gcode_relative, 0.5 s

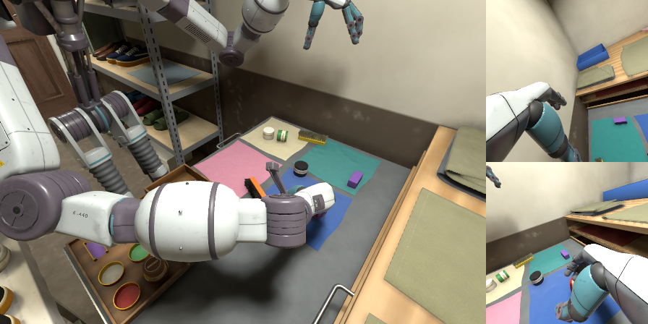R 712 54 113, -45 56 -70, 78 63 0, 62, tips 22 16 153, 30 99 155, 5 99 154. L 634 427 420, 17 5 -98, -96 -22 -18, 119, tips 21 14 152, 30 -130 154, 6 -130 154. Base. Camera 804 -412 606, -39 66 -64, 87 50 -2

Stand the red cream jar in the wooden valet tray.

T1 G91 G1 X44.5 Y31.2 Z-22.1 A1.3 B1.1 C6.3 S61.9
